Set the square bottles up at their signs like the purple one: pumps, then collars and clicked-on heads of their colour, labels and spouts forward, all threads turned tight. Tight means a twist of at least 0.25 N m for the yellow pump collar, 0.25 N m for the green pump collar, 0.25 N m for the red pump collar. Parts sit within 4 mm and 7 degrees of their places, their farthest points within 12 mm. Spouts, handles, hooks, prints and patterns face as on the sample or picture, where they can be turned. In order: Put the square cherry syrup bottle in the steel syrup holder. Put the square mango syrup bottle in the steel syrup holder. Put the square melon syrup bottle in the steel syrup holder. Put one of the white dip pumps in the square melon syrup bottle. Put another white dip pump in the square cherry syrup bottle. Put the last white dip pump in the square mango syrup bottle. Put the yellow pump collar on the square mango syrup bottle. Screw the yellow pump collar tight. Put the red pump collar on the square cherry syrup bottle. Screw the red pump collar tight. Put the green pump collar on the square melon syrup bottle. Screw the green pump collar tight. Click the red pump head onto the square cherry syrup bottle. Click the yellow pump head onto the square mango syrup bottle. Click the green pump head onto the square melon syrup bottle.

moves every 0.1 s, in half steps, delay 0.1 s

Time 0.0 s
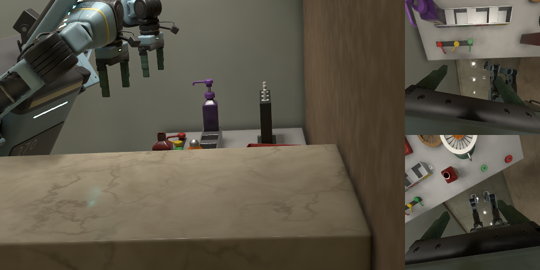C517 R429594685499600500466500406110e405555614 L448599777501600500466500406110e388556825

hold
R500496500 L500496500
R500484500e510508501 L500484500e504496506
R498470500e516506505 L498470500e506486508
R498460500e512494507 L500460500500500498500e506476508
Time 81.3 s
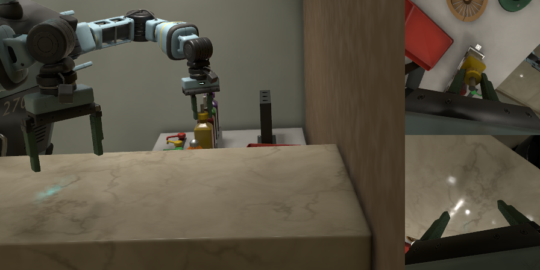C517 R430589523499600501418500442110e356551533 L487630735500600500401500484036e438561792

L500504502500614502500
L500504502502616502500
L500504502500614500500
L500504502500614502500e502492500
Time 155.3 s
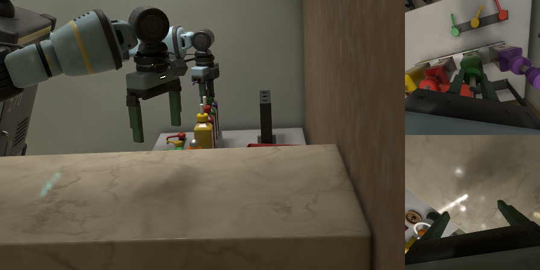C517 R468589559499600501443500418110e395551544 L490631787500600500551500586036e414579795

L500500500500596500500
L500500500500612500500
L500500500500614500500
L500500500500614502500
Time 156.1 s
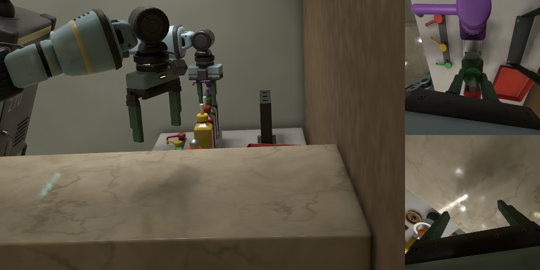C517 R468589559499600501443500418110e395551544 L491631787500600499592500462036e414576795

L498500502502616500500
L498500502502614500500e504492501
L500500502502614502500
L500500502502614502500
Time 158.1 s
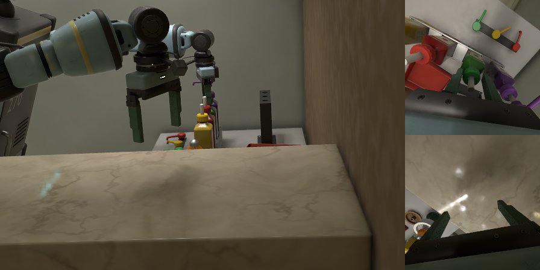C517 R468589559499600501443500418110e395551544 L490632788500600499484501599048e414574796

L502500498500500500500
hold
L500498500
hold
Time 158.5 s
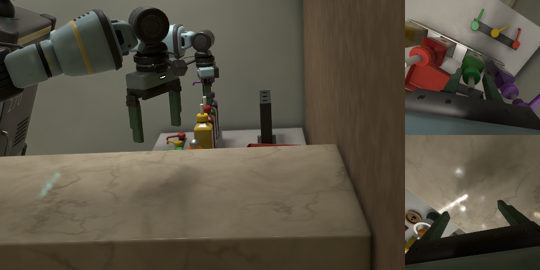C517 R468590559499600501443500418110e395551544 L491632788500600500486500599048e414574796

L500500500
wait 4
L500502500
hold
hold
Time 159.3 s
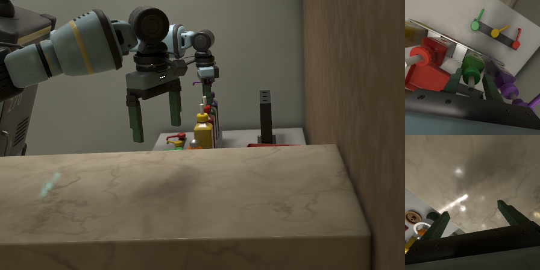C517 R468589559499600501443500418110e395551544 L490632788500600500486500599048e414574796

hold
L500498500500452500500e500494500
L500498500500404500500
L500500500500388500500
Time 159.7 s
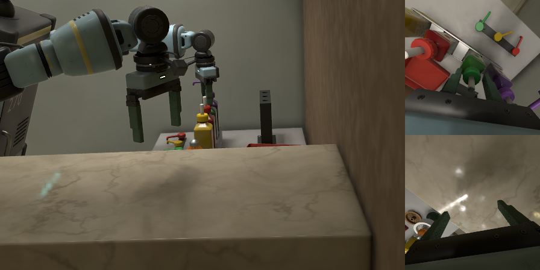C517 R468589559499600501443500418110e395551544 L491632788501600500462500593048e414574796

L500504500500386500500
L500500500500386500500e500498500
L500500500500386500500
L500498500500386500500
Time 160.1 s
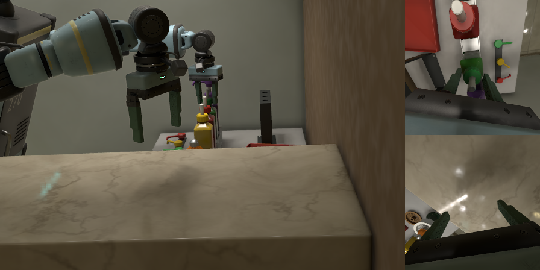C517 R468590559499600501443500418110e395551544 L490632788500600500409500542048e414574795

L500500500500386500500
L500500500500386500500
L500500500500386500500e502498500
L500500500500386500500
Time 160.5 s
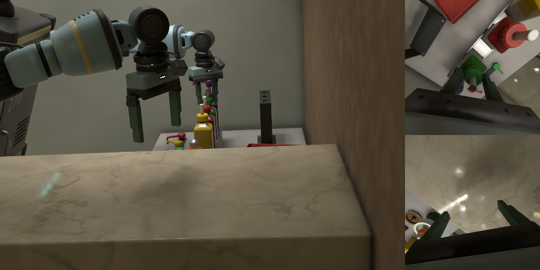C517 R468589559499600501443500418110e395551544 L490632788500600500409500458048e414575795

L500500500500386500500
L500500500500386500500
L500502500500384500500
L500500500500386500500e500498500
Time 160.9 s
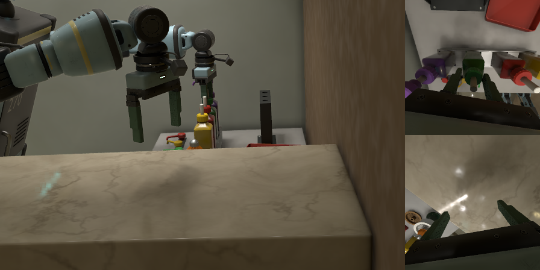C517 R468589559499600501443500418110e395551544 L490632788500600500483500401048e414576795

L500500500500386500500
L500498500500386500500
L500500500500386500500
L500500500500386500500
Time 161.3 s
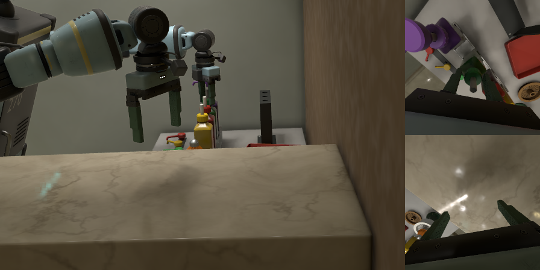C517 R468589559499600501443500418110e395551544 L490632788500600500555500417048e414576795

L500502500500386500500e498498502
L500500500500386500500
L500498500500386500500
L500500500500388500500
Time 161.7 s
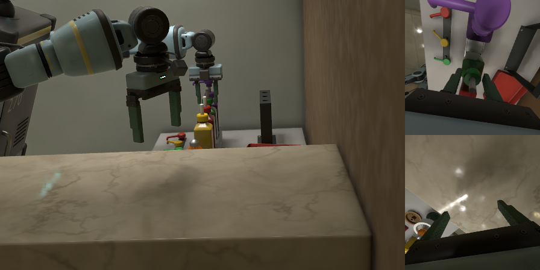C517 R468589559499600501443500418110e395551544 L491632788500600499600500499048e414577795

L500500500500386500500
L500500500500384500500
L500500500500394500485e498500502
L500500500500434498500
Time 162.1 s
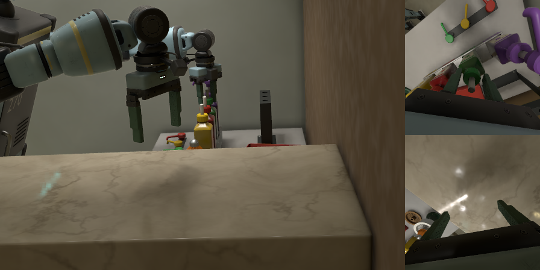C517 R468589559499600501443500418110e395551544 L491632788500600499567501575048e414579794

hold
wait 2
L502500500500500500496
hold
hold
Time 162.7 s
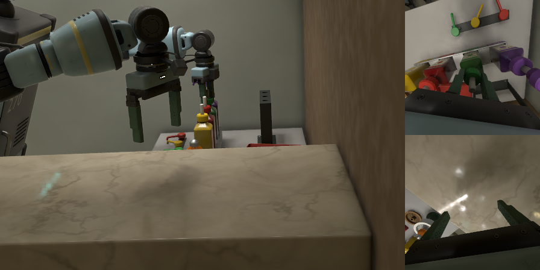C517 R468589559499600501443500418110e395551544 L490632787500600499551500586036e414578795

L500500500500548500500
L500500502500596500500
L500500500500614500500
L500500500500614500500e502492500
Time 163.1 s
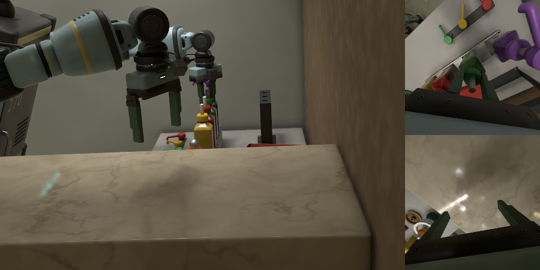C517 R468589559499600501443500418110e395551544 L490632788500600499584500555036e414578795

L500500500500614500500
L500500500500614500500
L500500500502614500500
L500500500502614500500
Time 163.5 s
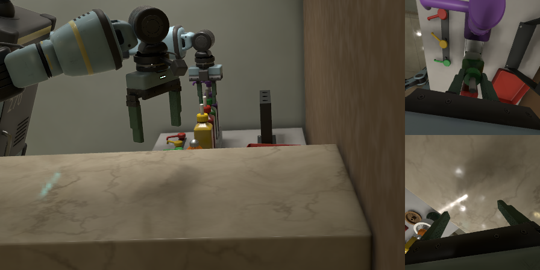C517 R468589559499600501443500418110e395551544 L491632788500600499596500472036e414577795

L498500500502614502500e502490500
L498500502502614502500
L498500502500614502500
L498500502502614502500
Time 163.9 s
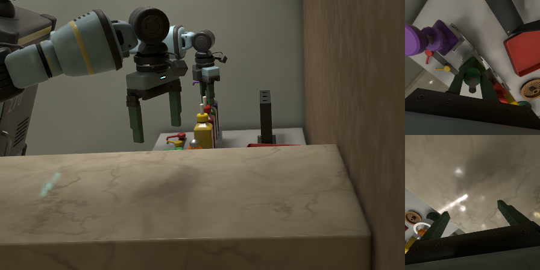C517 R468590559499600501443500418110e395551544 L491632787500600499541499409036e414576795

L500500502502614500500
L500500502502614500500e500492500
L499500504502614500500
L499500504502614500500
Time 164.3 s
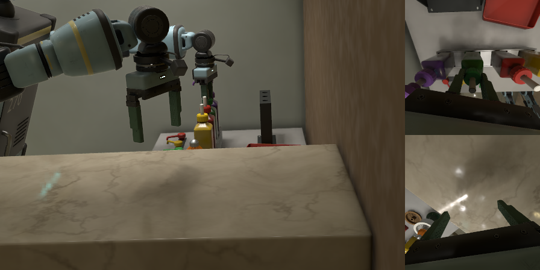C517 R468589559499600501443500418110e395551544 L491632787500600500457500410036e414576795

L499500504502614500500
L499502504502614500500
L500502502502614500500e500494502
L500502502502614500500
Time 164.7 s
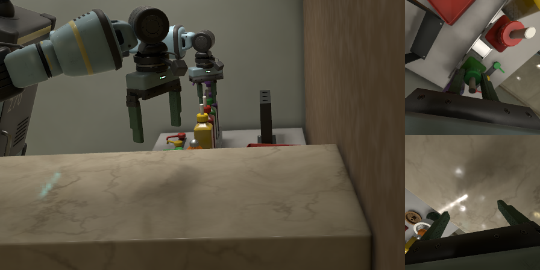C517 R468590559499600501443500418110e395551544 L491632787500600500403500474036e414575795

L500502502500612500500
L499502504500614500500
L500502502500614500500e500492502
L500502502502614500500
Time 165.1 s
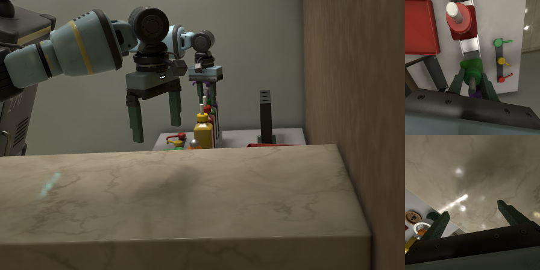C517 R468589559499600501443500418110e395551544 L490632787501600500417501556036e414575796

L500502502502614500500
L502502502502606502512
L502500502502566502500
L500500502500524500500
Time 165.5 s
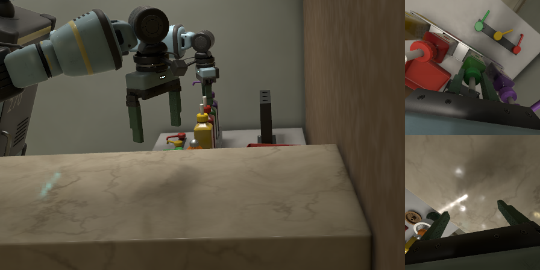C517 R468589559499600501443500418110e395551544 L491632788500600500481500598044e414574796

L500500500500504500500
hold
L500500498
hold
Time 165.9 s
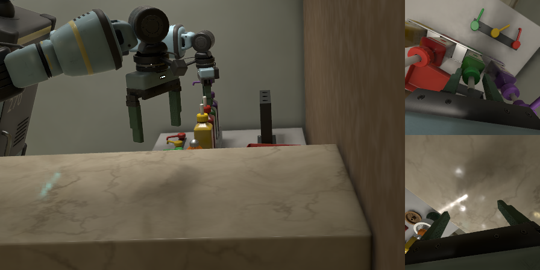C517 R468589559499600501443500418110e395551544 L491632788500600500486500599048e414574795

hold
hold
L500500500500460500500
L500500500500420500500
L500500500500406500500e498494502
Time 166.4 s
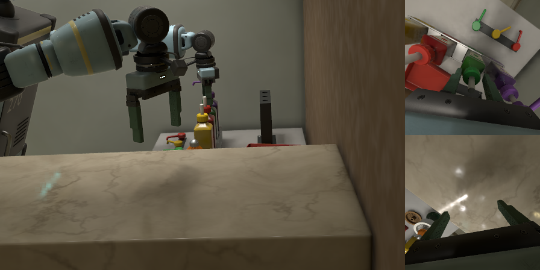C517 R468589559499600501443500418110e395551544 L491632788500600500474500597048e414574795

L500500500500406498500
L500498500500404500500
L500500500500404500500
L500500500500406500500
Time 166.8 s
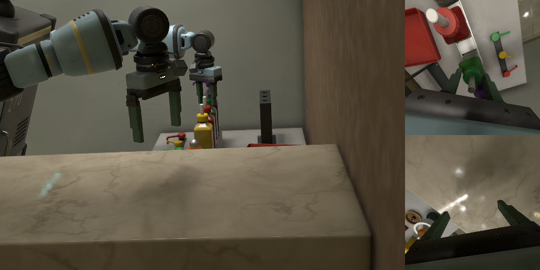C517 R468589559499600501443500418110e395551544 L490632788501600500423500563048e414574796

L500502500500410500484
L500500500500444500500
hold
L500500500500498500500
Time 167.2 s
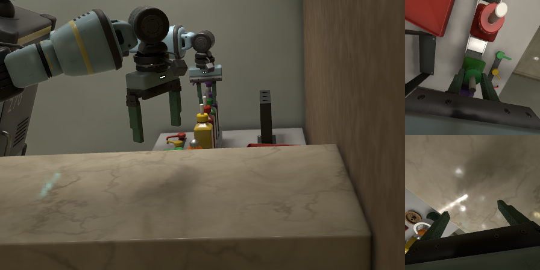C517 R468589559499600501443500418110e395551544 L491633788500600500400500502037e414575795

hold
L500500500500500500495
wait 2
L500500500500538500500
L500500500500576500500
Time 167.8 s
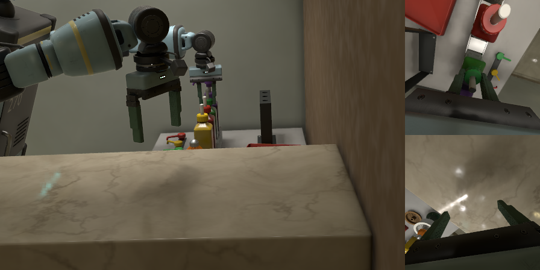C517 R468589559499600501443500418110e395551544 L491633788500600500400500502035e414575795

L500500500500588500500e500492502
L500500500500588500500
L498500500500590500500
L500500500500590500500
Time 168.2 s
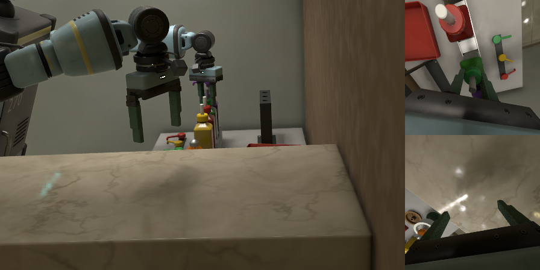C517 R468589559499600501443500418110e395551544 L491633787500600500417500556035e414574795

L498500502500592500500
L498500502500586500500
L497500503502554500500
L497500503502522500500
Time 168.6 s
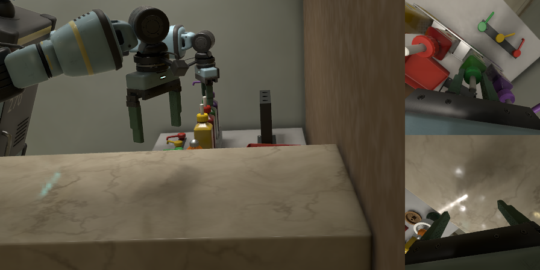C517 R468590559499600501443500418110e395551544 L491633787501600500472501596036e414574795

hold
hold
L497500503500496502500
L497500503500490502519
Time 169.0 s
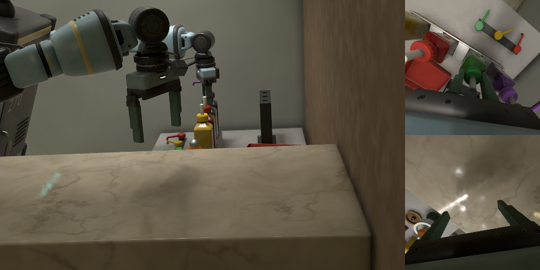C517 R468590559499600501443500418110e395551544 L491633787501600500476500597035e414574795

hold
hold
L500500500
L500498500
L500486500e500488502
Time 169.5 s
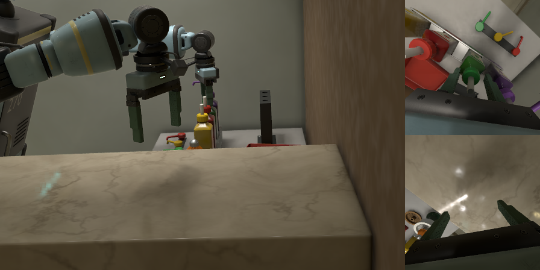C517 R468589559499600501443500418110e395551544 L490633788500600500472500596054e414575795

L500470500e499480504
L500446500
L498426500500500498494
L489428502503500497500
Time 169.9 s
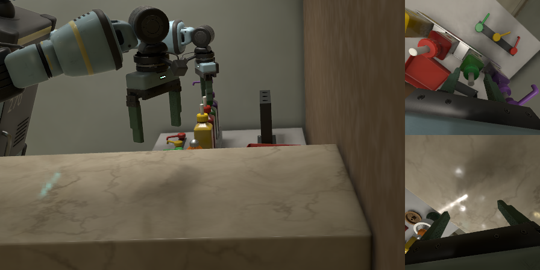C517 R468590559499600501443500418110e395551544 L490628788500600500472500596054e414571796

L475452503503500495500
L453494500502500492500
L432532502502500488500
L415558504503500486500
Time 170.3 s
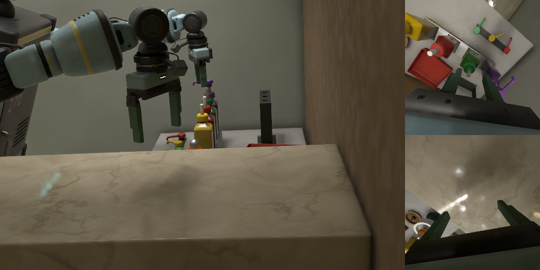C517 R468590559499600501443500418110e395551544 L485616787505600501472500596048e408568802

L410566510503500484500
L413572522503502484500
L424574539501502484500
L444576562501500484500
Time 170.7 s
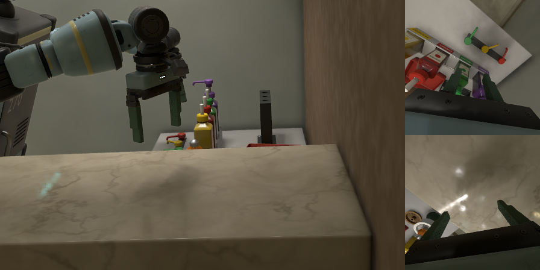C517 R468589559499600501443500418110e395551544 L466630790517598505472500596048e386569814

L463574580503500484500
L478570593504502482500
L492564596504502482500
L501562584503500484500
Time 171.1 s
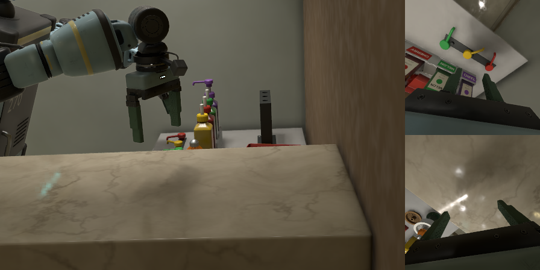C517 R468589559499600501443500418110e395551544 L457644804527596507473500596048e371566819

L506562567503500486500
L512548537502500490500
L511532515501500494500
L507514504
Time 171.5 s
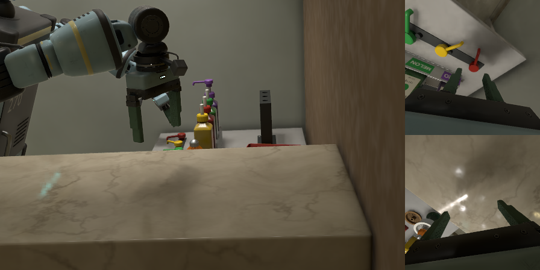C517 R468589559499600501443500418110e395551544 L458658822538592510474501596048e371568818

hold
L500500500
hold
L502502500
L505510503
